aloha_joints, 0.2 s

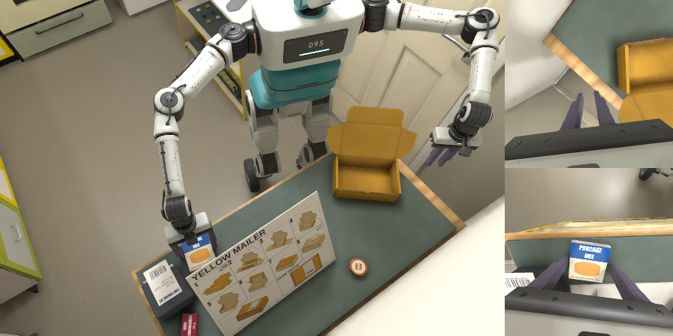R joints 89 53 -108 52 103 -65 -12, 585 -502 844, 17 3 -98, -15 99 0, 102. L joints 107 53 -116 87 -79 78 12, 509 340 923, 0 0 -100, -34 -94 0, 27. Torso joints 361. Base. Camera 944 -375 1961, -48 9 -87, 24 97 -3
[1.874, 0.918, -2.027, 1.523, -1.373, 1.369, 0.201, 0.21, 1.546, 0.926, -1.882, 0.910, 1.803, -1.130, -0.208, 0.79, 0.361, 0.000, 0.000, 0.000]

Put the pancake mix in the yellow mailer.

[1.875, 0.919, -2.027, 1.524, -1.373, 1.370, 0.201, 0.21, 1.531, 0.906, -1.922, 0.884, 1.841, -1.092, -0.224, 0.77, 0.361, 0.000, 0.000, 0.000]
